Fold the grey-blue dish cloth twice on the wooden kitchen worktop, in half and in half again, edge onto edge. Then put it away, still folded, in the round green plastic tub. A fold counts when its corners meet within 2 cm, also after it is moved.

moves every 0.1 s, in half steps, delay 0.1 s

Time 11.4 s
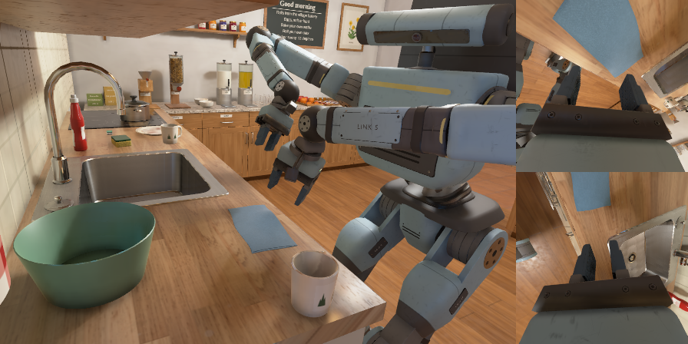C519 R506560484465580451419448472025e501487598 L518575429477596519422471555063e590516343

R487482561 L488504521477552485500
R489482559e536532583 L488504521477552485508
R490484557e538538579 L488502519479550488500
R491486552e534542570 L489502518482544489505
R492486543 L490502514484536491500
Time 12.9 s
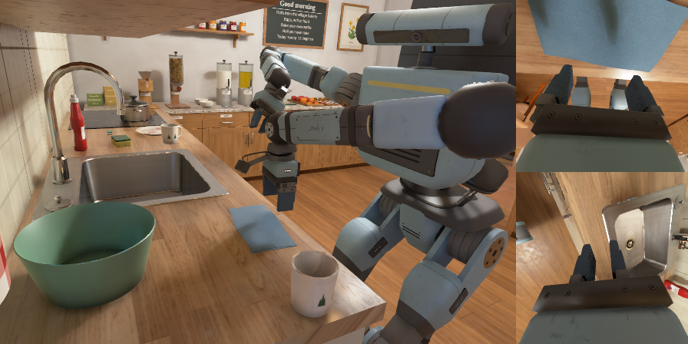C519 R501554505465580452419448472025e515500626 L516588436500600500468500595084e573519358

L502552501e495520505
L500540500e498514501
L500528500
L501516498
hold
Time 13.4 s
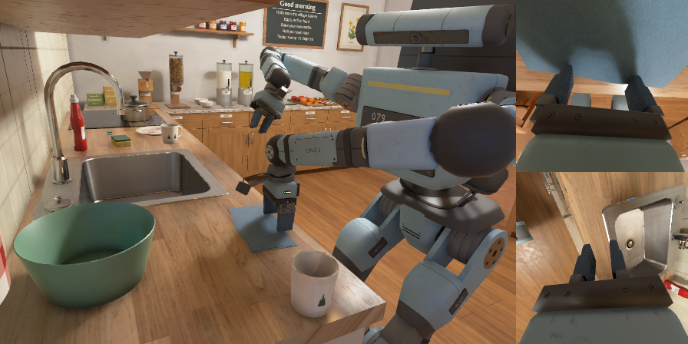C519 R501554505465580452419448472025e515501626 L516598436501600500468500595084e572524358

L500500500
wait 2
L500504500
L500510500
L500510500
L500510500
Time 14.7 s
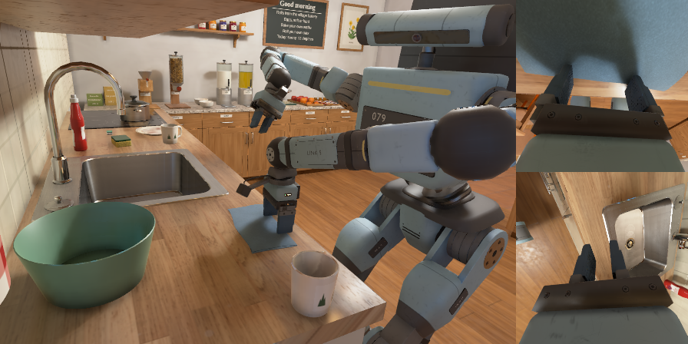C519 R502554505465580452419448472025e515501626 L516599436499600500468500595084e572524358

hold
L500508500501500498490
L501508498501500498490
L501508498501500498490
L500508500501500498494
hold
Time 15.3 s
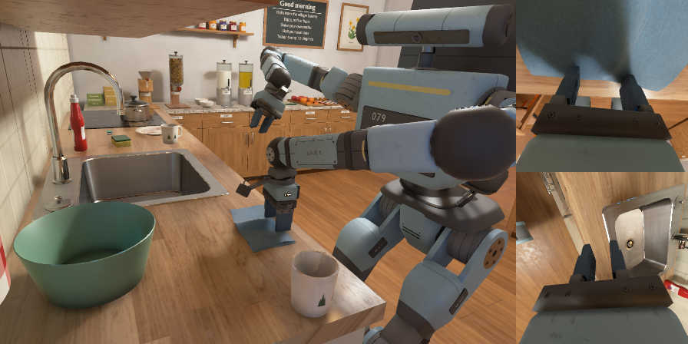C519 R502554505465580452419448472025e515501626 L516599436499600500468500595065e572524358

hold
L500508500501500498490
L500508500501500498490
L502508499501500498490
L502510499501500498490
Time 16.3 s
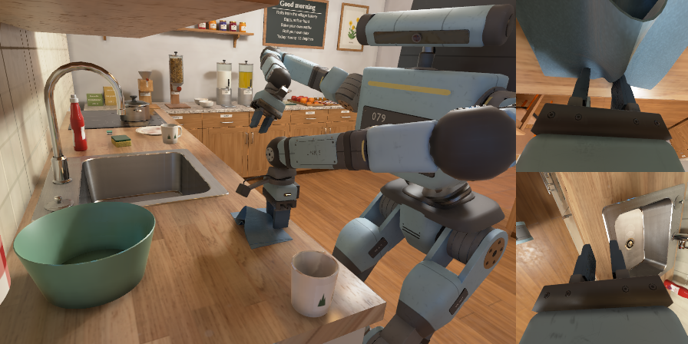C519 R502554505465580452419448472025e515501626 L516599436500600500468500595036e572524358

L501510498500500500490
L502508499501500498490
L502508501501500498490
L500510500501500498494
hold
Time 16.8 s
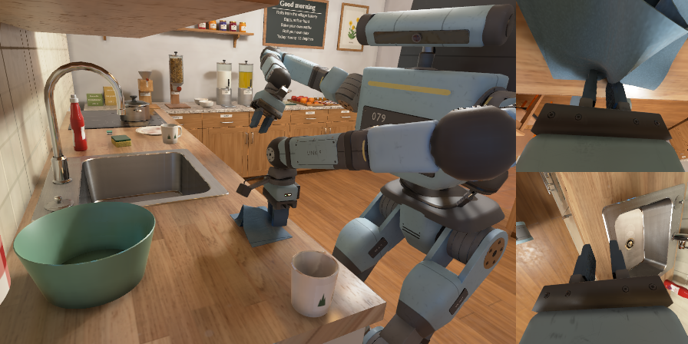C519 R502554505465580452419448472025e515501626 L516599436499600500468500595017e572524358

L500508500
hold
L500510500
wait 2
L500508500501500498494
L500506500501500498494
L500506500501500498495
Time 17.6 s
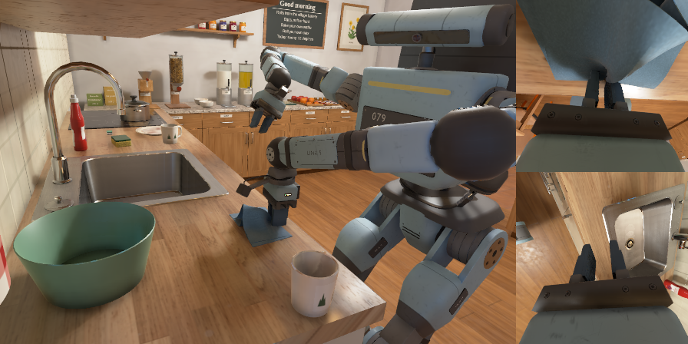C519 R502554505465580452419448472025e515501626 L516599436499600500468500595005e572524358

hold
hold
hold
hold
hold
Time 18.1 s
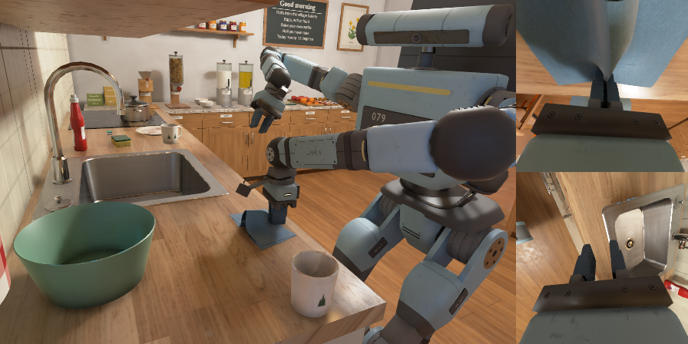C519 R502554505465580452419448472025e515501626 L516599436499600500468500595002e572524358

hold
hold
hold
hold
L502508499
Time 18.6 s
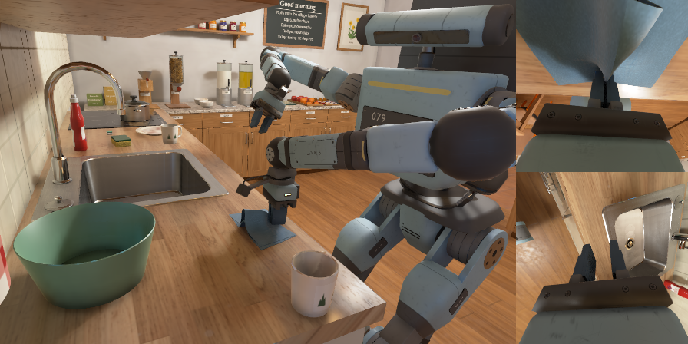C519 R502554505465580452419448472025e515501626 L516599436499600500468500595002e572524358

L502510499
hold
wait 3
L500510500501500498540
L500510500501500498540
L502508499501500498540
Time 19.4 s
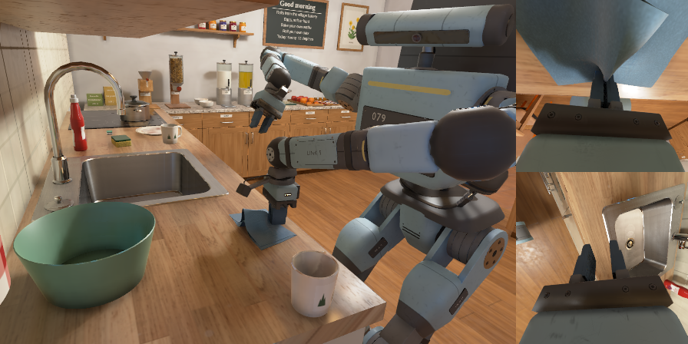C519 R502554505465580452419448472025e515501626 L516599436499600500468500595012e572524358

L502508499501500496540
L501508498501500496540
L500508500501500498534
hold
hold
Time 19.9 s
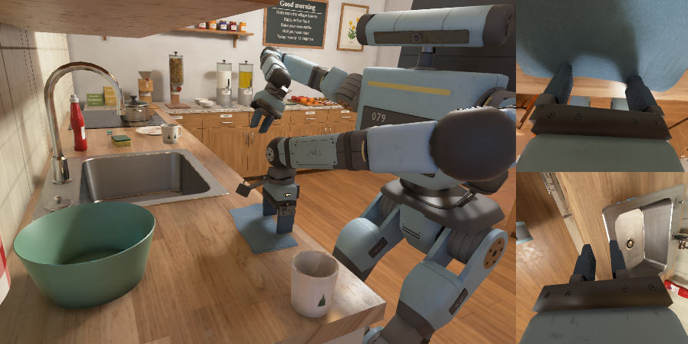C519 R502554505465580452419448472025e515501626 L516599436499600500468500595085e572525358

L502510499
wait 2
L502496501
L501486498501502496500
L493486494
L490494493
L493508496
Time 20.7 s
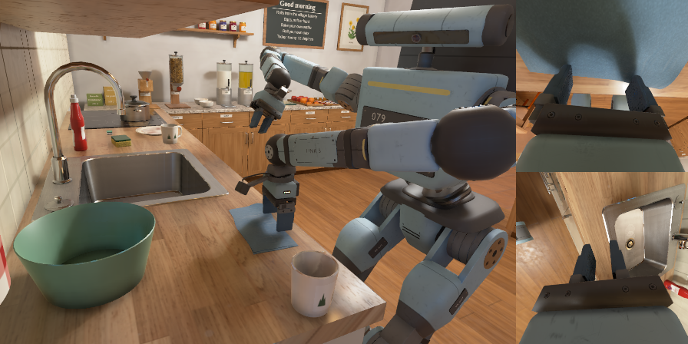C519 R501554505465580452419448472025e515501626 L515597435501600500469500595086e573524358

L497518497
hold
L500504500
hold
hold
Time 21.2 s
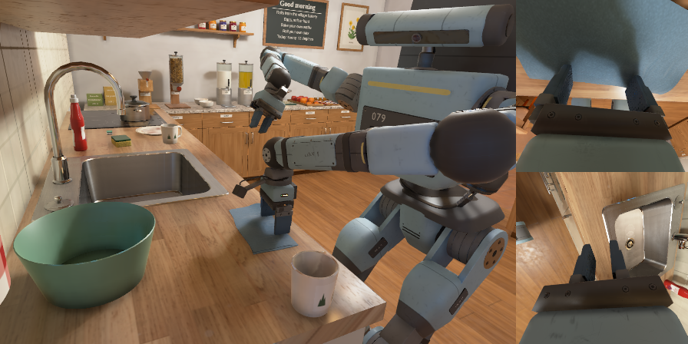C519 R502554505465580452419448472025e515501626 L514599435500600500469500595086e572525358

hold
L500506500
L500508500
hold
L500508500
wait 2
L500508500501500498490
L500508500501500498490
L500508500501500498490
L500508500500500500490
L500508500500500500490
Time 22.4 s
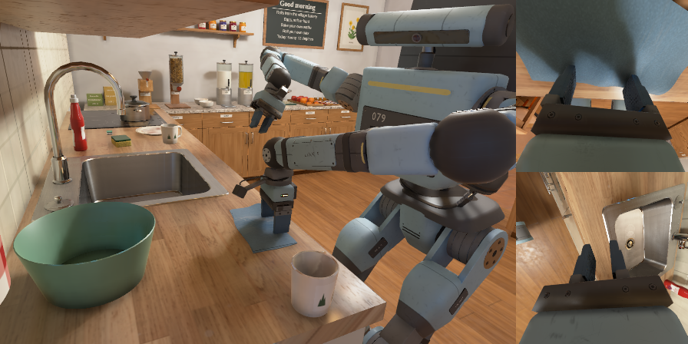C519 R502554505465580452419448472025e515501626 L514599435500600500469500595076e572525358

L500508500501500498490
hold
L501508498501500498491
hold
hold
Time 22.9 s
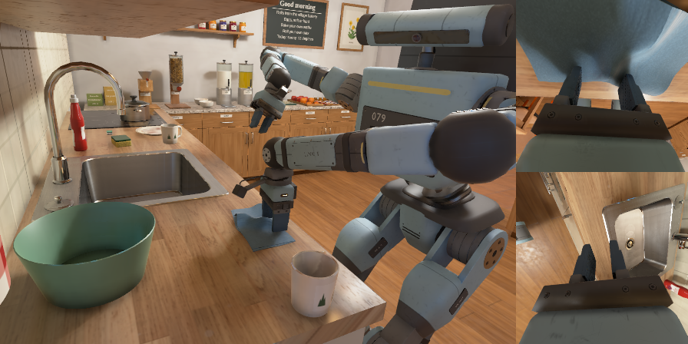C519 R502554505465580452419448472025e515501626 L514599435500600500469500595059e572525358

L500508500498500499490
L502508501498500499490
L502508499501500498490
L501508498501500498490
L501508498501500498490
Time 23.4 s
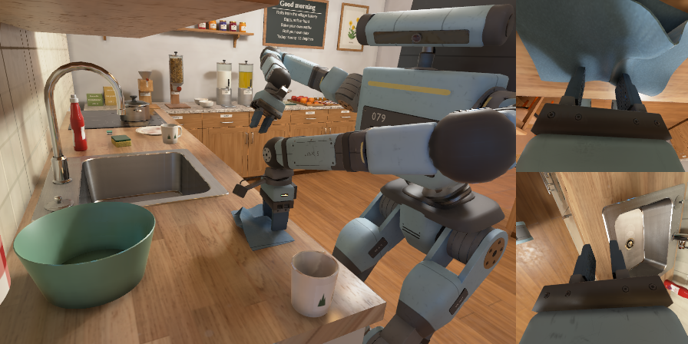C519 R502554505465580452419448472025e515501626 L514599435500600500469500595044e572525358

L501508498501500498496
L501508498501500498490
L500510500501500498490
L500508500501500498490
L502508501501500498490
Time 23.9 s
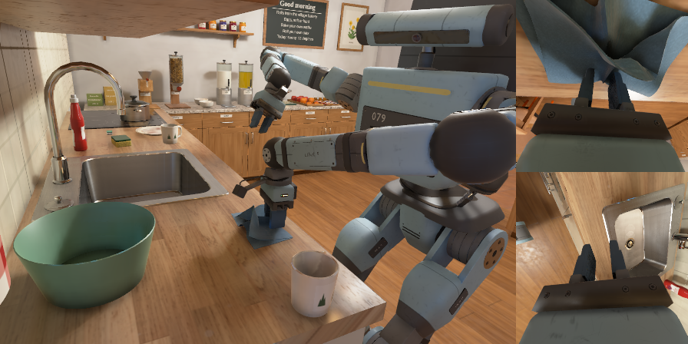C519 R502554505465580452419448472025e515501626 L514599435500600500469500595021e572525358

L500508500500500500490
L500508500
L500508500501500498500
hold
hold
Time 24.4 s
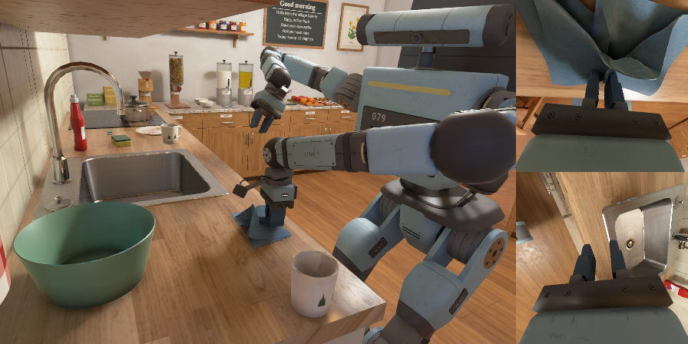C519 R502554505465580452419448472025e515501626 L514599435500600500468500595012e572525358

L500506500501500498487
hold
L501506498
hold
hold
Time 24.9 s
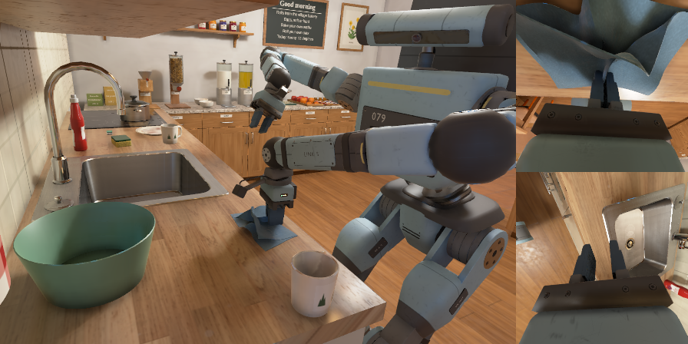C519 R502554505465580452419448472025e515501626 L514599435501600500468500595002e572525358

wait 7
L501508498
L501510498
hold
L501508498
hold
hold
L501508498500500500540
L501508498500500500540
L501508498499500498540
L501508498499500498540
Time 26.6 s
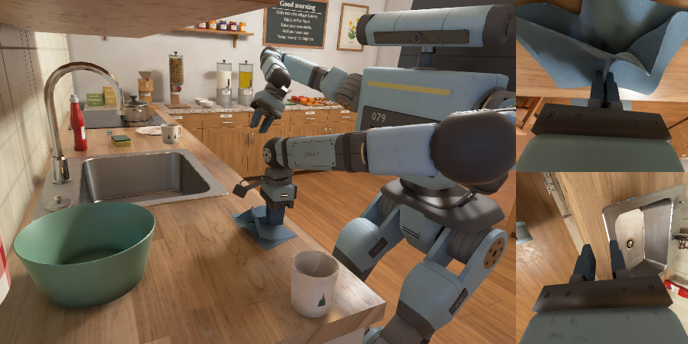C519 R502554505465580452419448472025e515501626 L514599435500600500469500595021e572525358

L501506498501500498540
L500506500501500498540
L500506500500500500521
hold
hold
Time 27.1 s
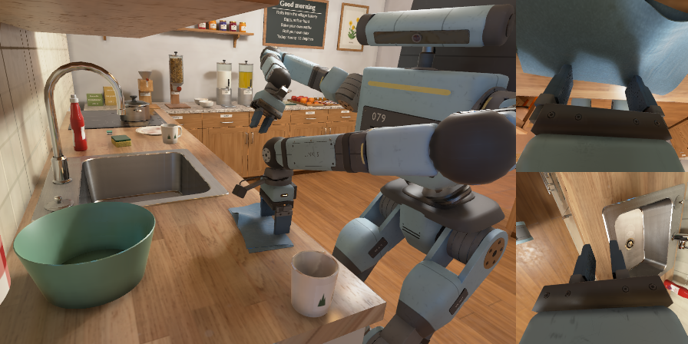C519 R502554505465580452419448472025e515501626 L514599435500600500468500595085e572526358

hold
L502494501
L502480501
L500468500
L500466500
L500478500
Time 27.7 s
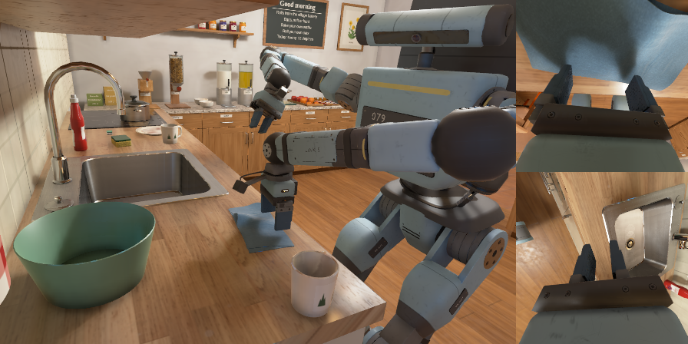C519 R501554505465580452419448472025e515501626 L514594435500600500468500595086e573523357

hold
hold
hold
L487502480500500500479
L474504459500502500460e509498490
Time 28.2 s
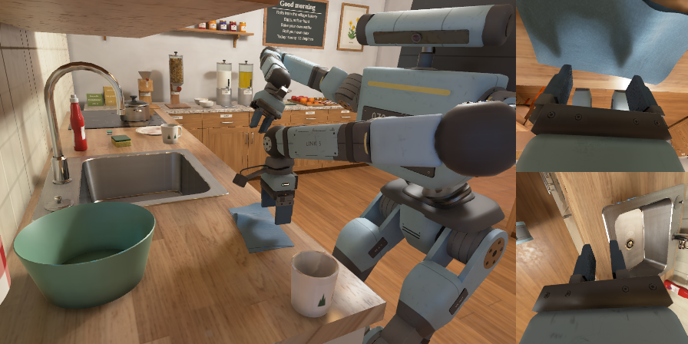C519 R502554505465580452419448472025e515501626 L513592433501600500469500595086e574523357

L468504445500504500460e512500487
L467506441500506500460e515502485
Re501502502 L469514447500504500463
L473518457500502500476
L480520469
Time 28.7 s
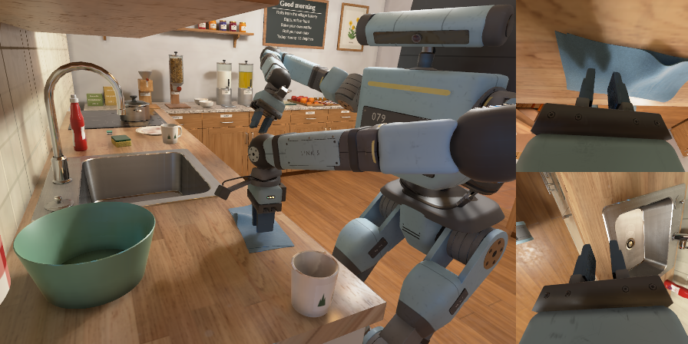C519 R501554505465580451419448472025e515500626 L505595419501600500472500596018e576523354

L488524478
hold
L499504498
hold
hold
hold
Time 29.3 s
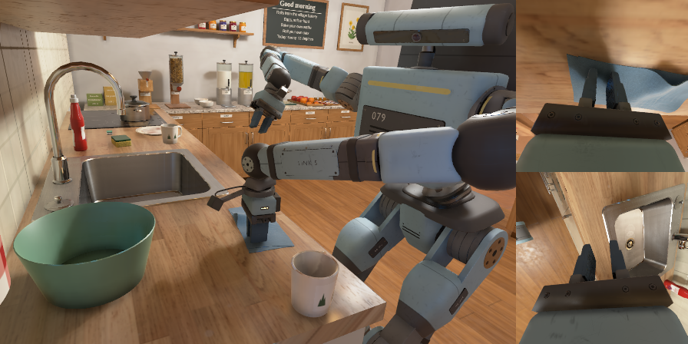C519 R502554505465580452419448472025e515500626 L503598416501600500472500596018e577525354

L500504500
L500508500
L500508500
L500510500
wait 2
L501508496
L502508492500498500500
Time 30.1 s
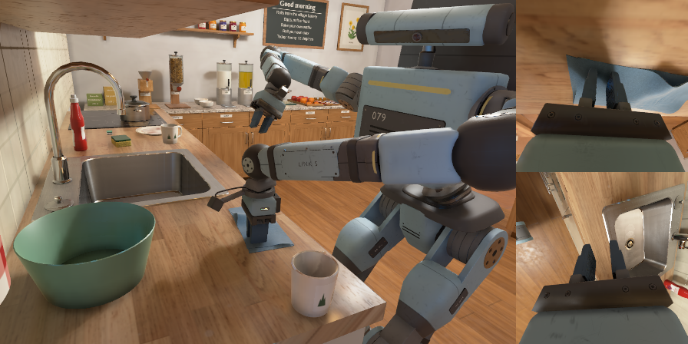C519 R502554505465580452419448472025e515500626 L503598416500600500472500596018e577526354

L504508487500496500500
L506506485500494500500
L506506487501494498500
hold
hold
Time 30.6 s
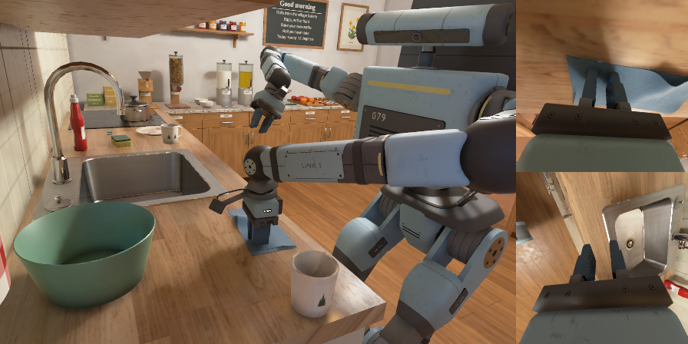C519 R502554505465580452419448472025e515500626 L504598413501600500468500595018e578526352

hold
L498482506499500502513
L493460517499500502527
L486462540
L480480563498500499529e462490539
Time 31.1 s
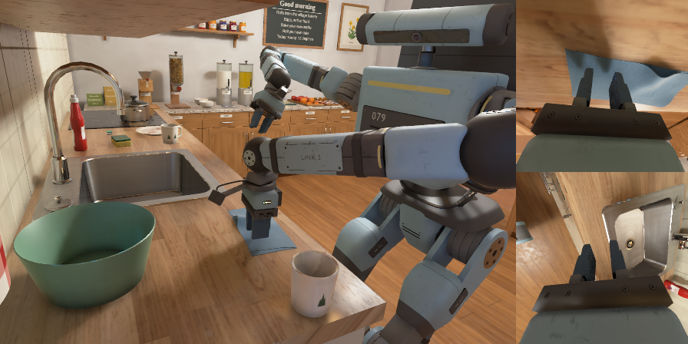C519 R502554505465580452419448472025e515500626 L503593416499600500468500595039e578524352

L475492572e455490549
L476498570500500500506
L480510561
L484522548
L490530528
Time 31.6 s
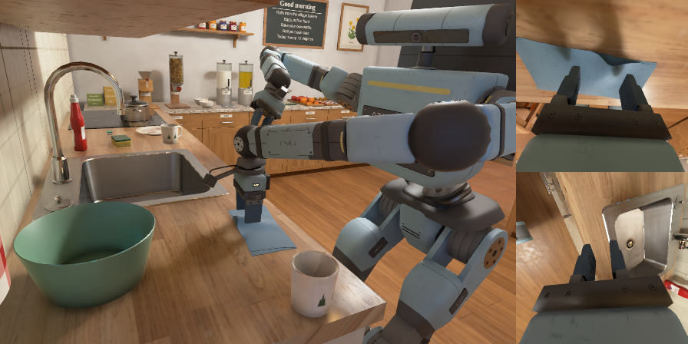C519 R502554505465580452419448472025e515500626 L497594435500600499468501595063e566525366

L494532513
L498520506
hold
hold
hold
hold
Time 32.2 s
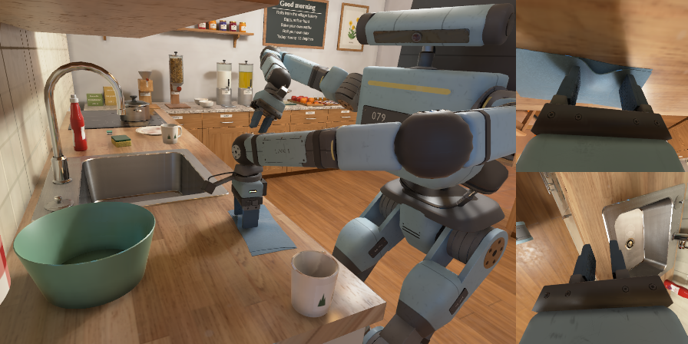C519 R501554505465580452419448472025e515500626 L496598437500600500468500595063e564527368

L501502498
L500506500
L500508500
L500508500
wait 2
L502508492
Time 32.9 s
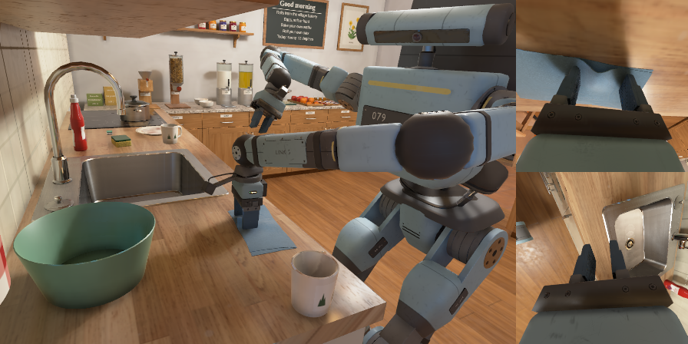C519 R502554505465580452419448472025e515500626 L496598437499600500468500595063e564528368

L508508479
L511506468500500500518
L513506462
L511506470
L504506485
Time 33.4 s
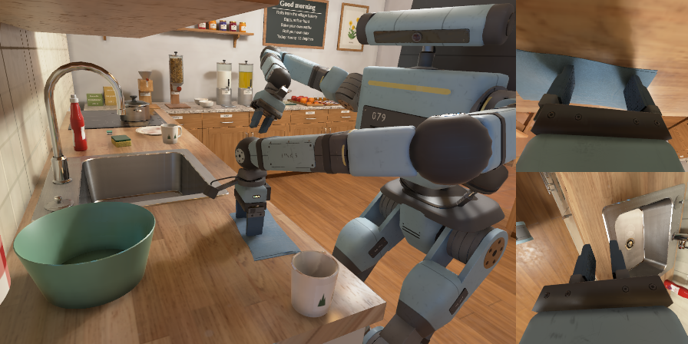C519 R502554505465580452419448472025e515500626 L498598430499600500468500595081e568528363

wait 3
L501506498
hold
hold
L502506501501504498500
L503506503501512498500
L507506506500520500500
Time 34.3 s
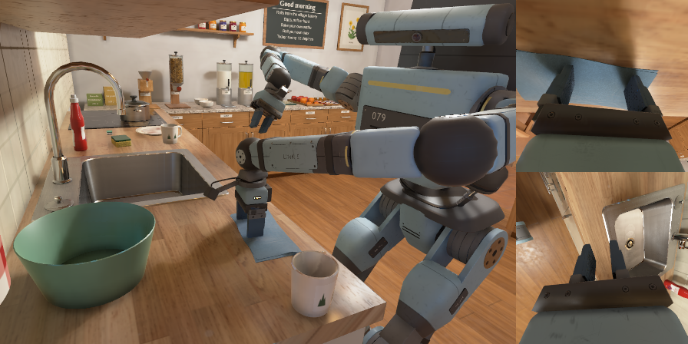C519 R502554505465580452419448472025e515500626 L499598430500600500471500596081e569528362

L508506509500528500500
L509506511500532500500
L511508512500534500500
L511508512499534498500
L512506510499536498500
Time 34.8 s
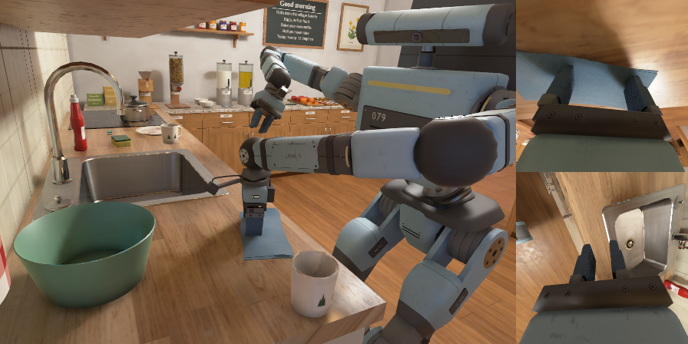C519 R502554505465580452419448472025e515500626 L500598432499600500494500600081e569528362

L512506510500536500500
L514508508500536500500
L514506508500536500500
L515506506500536500500
L515506506499536498500
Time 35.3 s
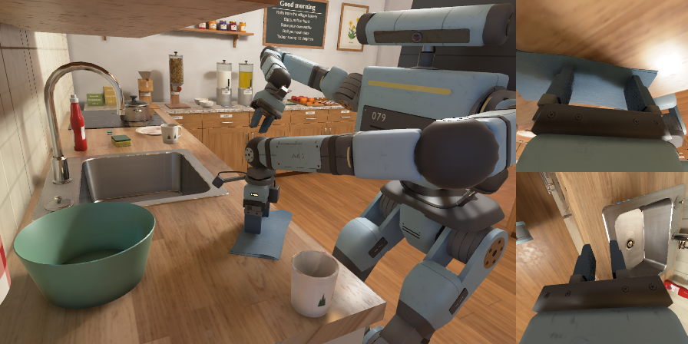C519 R502554505465580452419448472025e515500626 L504598434499600500531500595081e569529361

L515506504499536498500
L515506504500536500500
L515506504500536500500
L514508502498536499500
L514506502498536499500
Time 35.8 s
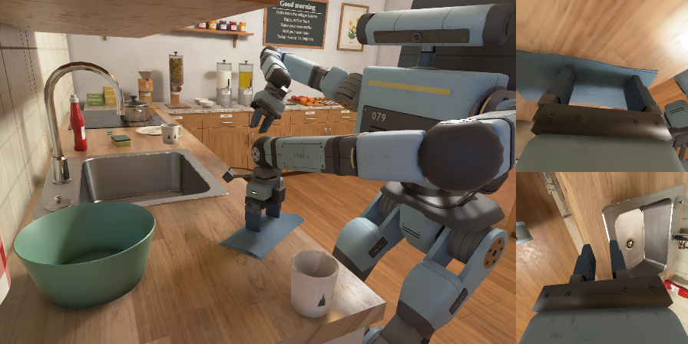C519 R502554505465580452419448472025e515500626 L508598436499600500560500580081e570529360

L516506501500536500500
L517508499500536500500
L515506498498534499500
L513506498498532499500
L511506497500530500500
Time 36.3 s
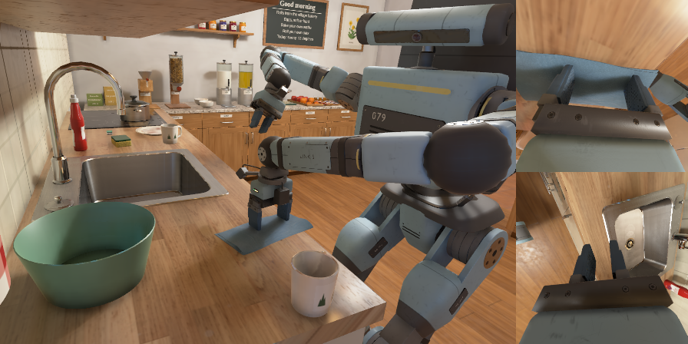C519 R502554505465580452419448472025e515500626 L511598436499600500581500558081e572529359

L511508497500524500500
L509508498498516499500
hold
hold
hold
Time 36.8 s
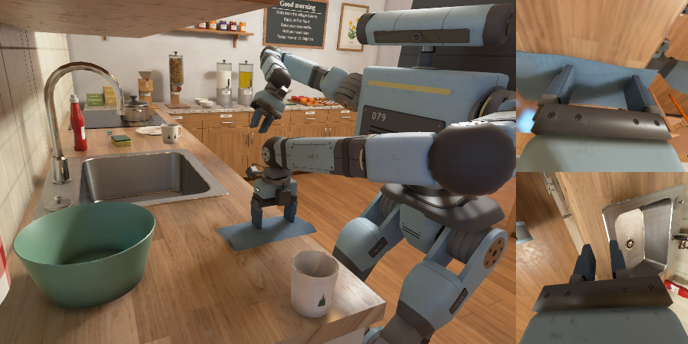C519 R502554505465580452419448472025e515500626 L513598436500600500590500543081e572529358

L501502498
L502478499499502502500
L506454500496502505497
L522450504489500524500
L540462505480500540497e517446484
L550466506475500549500
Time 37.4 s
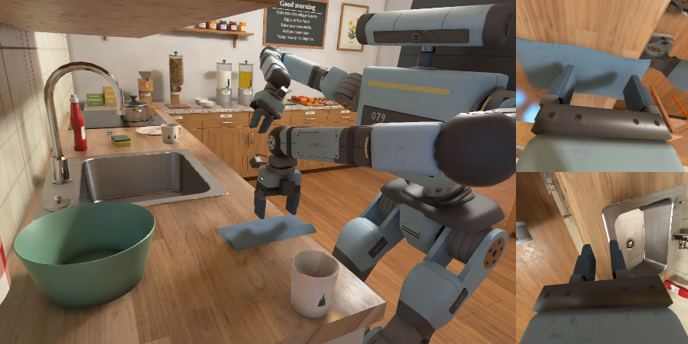C519 R501554505465580452419448472025e515500626 L517590436487599494590514542076e575521355

L550470506475500551497
L548486507475500551500
L544502506475498551500
L541510508475496551500
L539516509472496552497
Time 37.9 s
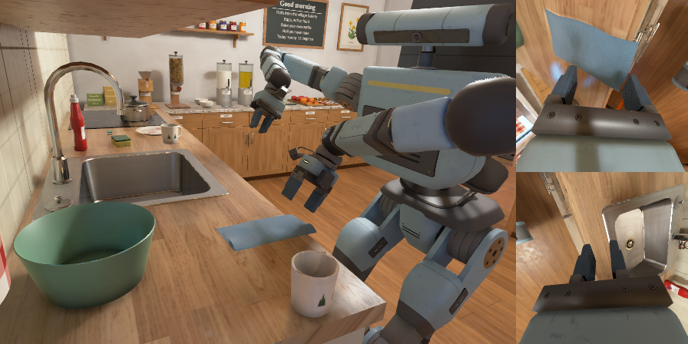C519 R502554505465580452419448472025e515500626 L530586438443577472569564533073e572516359

L529526508475496549500
L519536506479498544500e452534559
L512538503482498534500
L507532504486498527500
L503518503492498514500
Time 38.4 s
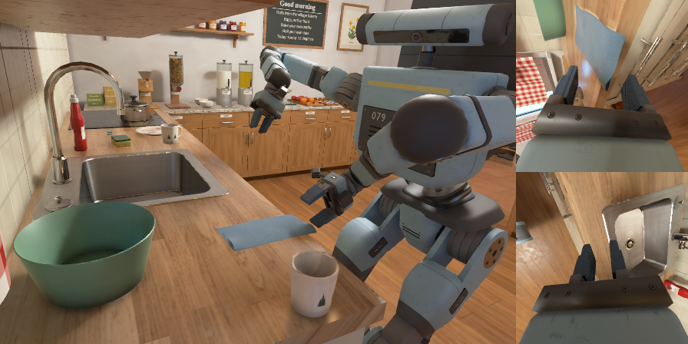C519 R501554505465580452419448472025e515500626 L536593439420543459539590520070e562524372

L500506500497500503500
hold
L500500500
L496500499500500500489
L481504493
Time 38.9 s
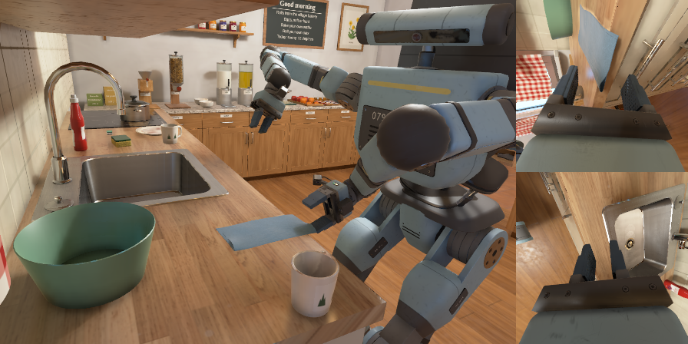C519 R502554505465580452419448472025e515500626 L537596440417536457532593516070e560527375

L465506484500500500482
L462506481
L467506484e505486491
L481504493
L494502498
